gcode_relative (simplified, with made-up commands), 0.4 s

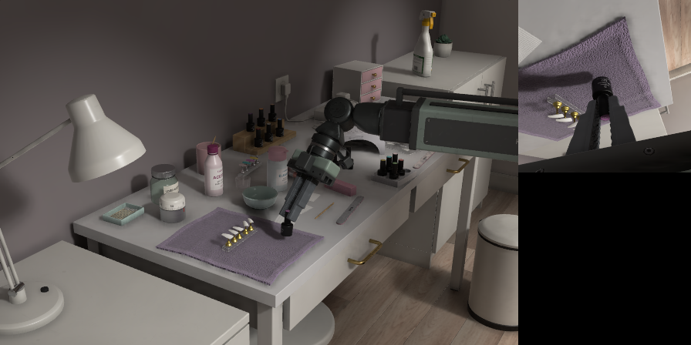R 643 273 70, 15 61 -78, -97 25 1, 14. Camera -47 1411 709, 52 -77 -38, -83 -56 0

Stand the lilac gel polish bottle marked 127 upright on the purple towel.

G91 G1 X3.3 Y19.1 Z-13.9 A-5.5 B1.5 C-0.1 S0.2
